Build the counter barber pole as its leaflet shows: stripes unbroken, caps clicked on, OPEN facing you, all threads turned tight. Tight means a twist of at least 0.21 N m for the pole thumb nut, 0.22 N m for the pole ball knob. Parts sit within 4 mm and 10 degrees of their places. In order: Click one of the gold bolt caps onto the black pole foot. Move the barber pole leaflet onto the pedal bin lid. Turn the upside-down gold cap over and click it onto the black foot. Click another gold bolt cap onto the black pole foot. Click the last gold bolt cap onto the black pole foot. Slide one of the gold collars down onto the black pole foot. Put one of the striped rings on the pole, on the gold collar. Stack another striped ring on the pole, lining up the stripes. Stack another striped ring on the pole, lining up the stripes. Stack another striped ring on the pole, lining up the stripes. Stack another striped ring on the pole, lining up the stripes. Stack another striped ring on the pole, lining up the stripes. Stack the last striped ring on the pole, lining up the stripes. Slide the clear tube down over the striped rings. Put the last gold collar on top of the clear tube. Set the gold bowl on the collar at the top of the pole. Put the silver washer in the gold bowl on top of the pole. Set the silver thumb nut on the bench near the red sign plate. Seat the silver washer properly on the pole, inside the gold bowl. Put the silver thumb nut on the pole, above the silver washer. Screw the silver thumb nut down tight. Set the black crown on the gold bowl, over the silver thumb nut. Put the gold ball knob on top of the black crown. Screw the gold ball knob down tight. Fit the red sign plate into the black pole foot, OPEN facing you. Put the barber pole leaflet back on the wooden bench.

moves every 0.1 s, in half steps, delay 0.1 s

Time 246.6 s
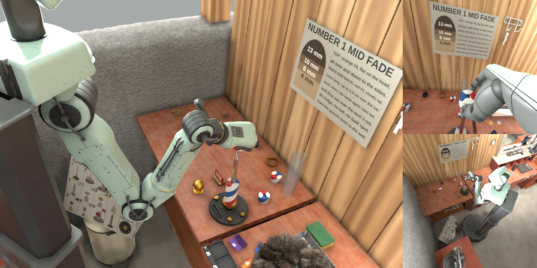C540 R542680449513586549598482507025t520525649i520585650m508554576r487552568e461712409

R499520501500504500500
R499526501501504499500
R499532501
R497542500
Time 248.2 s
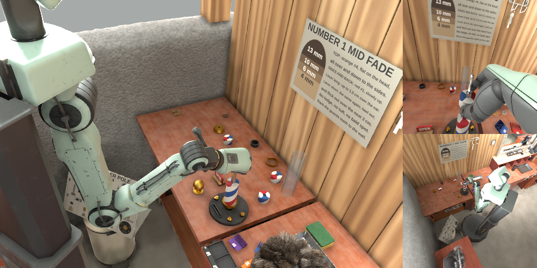C540 R542708449514586549598481505025t521525649i520585650m508554576r487552567e435717406

R500530500
R499530501
R500530500
R500530500
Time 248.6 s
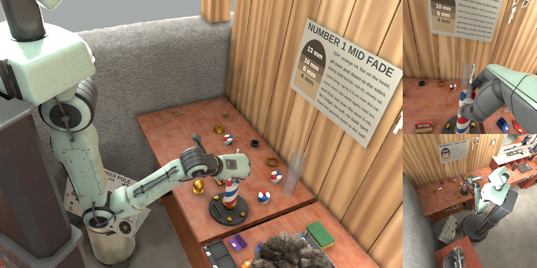C540 R541714449514586549598481505025t521525649i520585650m508554576r487552567e432717406

R500530500
R500530500
R500530500
R500526500
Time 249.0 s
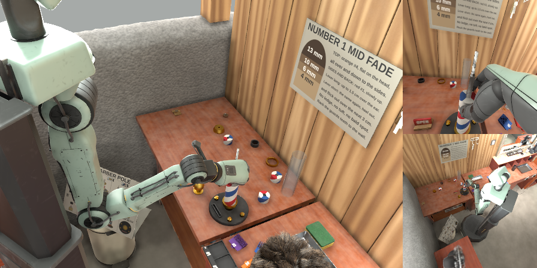C540 R542722449514586549598481504025t521525649i520585650m508554576r487552567e427717405

R499520501
R499512501
hold
hold
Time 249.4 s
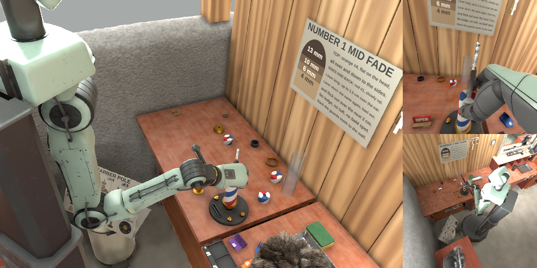C540 R541724449514586549598481504025t521525649i520585650m508554576r487552567e426717405

Rt500505499i501495499
Rt500499500i500499500
Ri500501500
Rt500499500
Rt500499500
Ri500501500
Rt500495500i500505500m500500501r500500501
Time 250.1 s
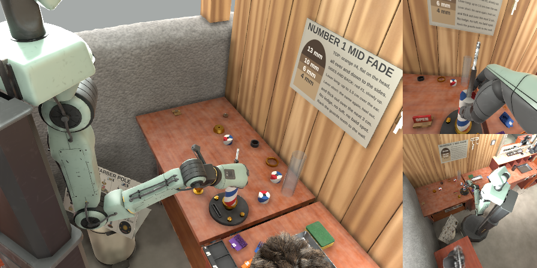C540 R541725449514586549598481504029t521523649i519588650m508554576r487552567e426717405

Rt499495500i500507500m500499506r500498506
Ri500505500m500498509
Rm500499509r500499506
Rm500500507r500499506
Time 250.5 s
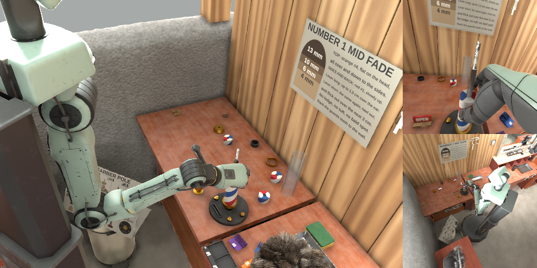C540 R541725450514586549598481504035t520518649i519594650m508552585r487550573e426717405

Rr500499506
R502498493r500499504
R502494479m500500501
R503492462
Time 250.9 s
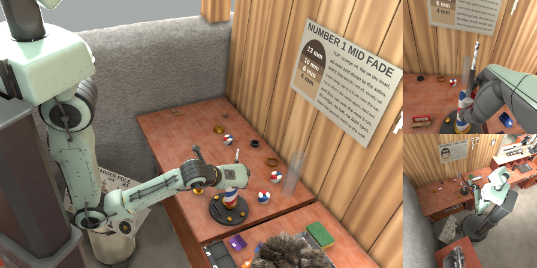C540 R542724447514586549598481504036t520518649i519594650m508552589r487549579e426717405

R509490445
R526504449501494504500
R552530474505488509500
R569546501507482513500t499499500i500502500r500500501
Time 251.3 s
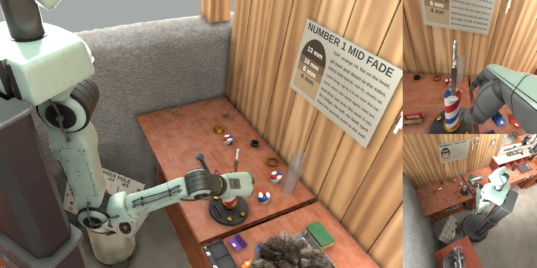C540 R547726438509585551598484509036t520518649i519594650m508552589r487549579e433717405

R572550518509478516500
R568546526509478516500t500499500
R564542531507480513500t500499500
R562540538505482509500
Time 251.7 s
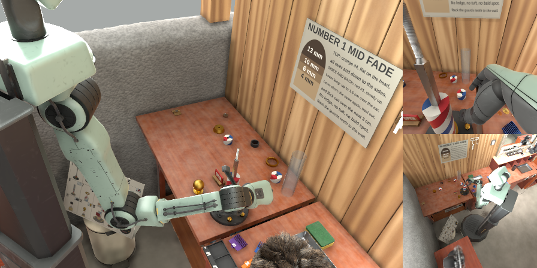C540 R560735443492582557597494523038t519517649i519596650m508552589r487549580e450715404

R562542543504484507500
R562540543503486506500
R558540542501488504500
R548542537500492503500
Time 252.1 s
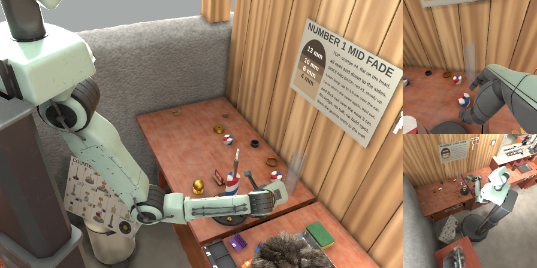C540 R573744452479579558594499535038t519517649i519596650m508552589r487549580e470708405

R532550525501496501500
R517552512500498500500
R504542504
R500526503
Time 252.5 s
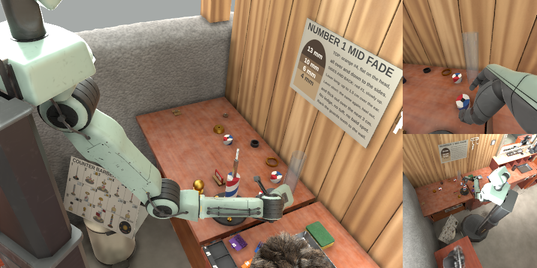C540 R579755456475578557592500539038t519517649i519596650m508552589r487549580e482702406

R499512501
hold
hold
R499508517
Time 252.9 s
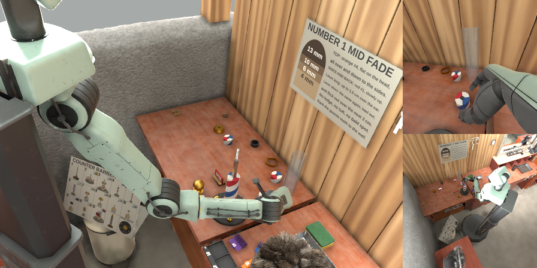C540 R579757456476579557592500539038t519517649i519596650m508552589r487549580e482702406

R502516531
R500526533
R502534526499502499500
R501532513
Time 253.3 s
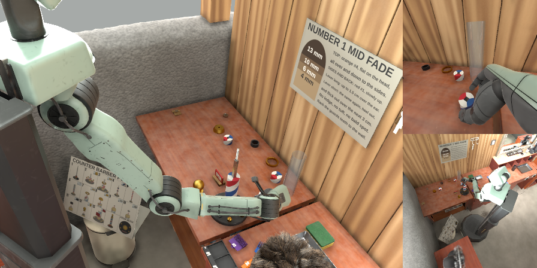C540 R579762462476579557592500539038t519517649i519596650m508552589r487549580e483702408

R500522503
hold
R500504500
hold
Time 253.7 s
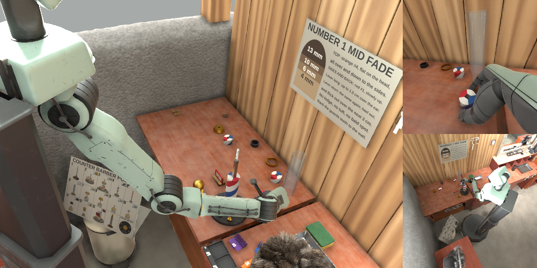C540 R580765463477579557592500538038t519517649i519596650m508552589r487549580e484701409

Rt500502500i500498500
Rt500505500i500495500
hold
Rt500504500i500495500
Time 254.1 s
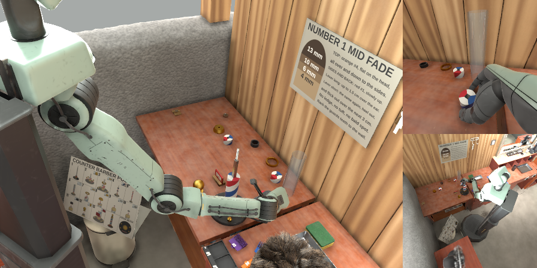C540 R580766463477579557592500538032t519520649i519592650m508552589r487549580e484701409

Rt500504500i500495500
Ri500495500
Rt500504500i500495500
Rt500504500i500495500
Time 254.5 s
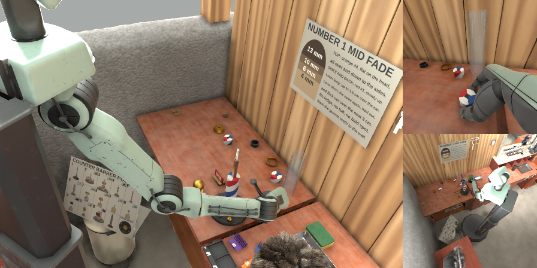C540 R580766463477579557592500538026t519524649i519587650m508552589r487549580e484701409

Rt500501500i500499500
Rt501504499i501495499m500500499r500500498
Rt501508498i501492498m500500496r500500496
Rt501510498i501490498
Rt500510498m500500496r500500496
Rm500500496r500500497
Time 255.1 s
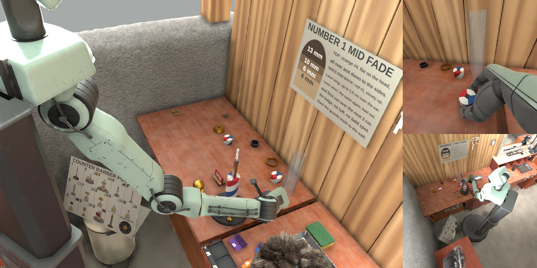C540 R580766463477579557592500538024t520525648i520585650m508552585r487549576e484701409

R500498500m500500496r500500497
R500492500m500500496r500501497
R500486500
R500480500t501510499m500500496r500501497
